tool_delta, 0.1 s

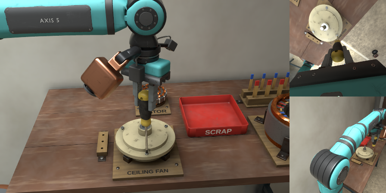R -10 410 617, -3 100 -5, 83 0 -56, 31. Camera 639, -1 53 84, 100 3 0

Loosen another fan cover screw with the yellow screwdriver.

R500500501496500429491
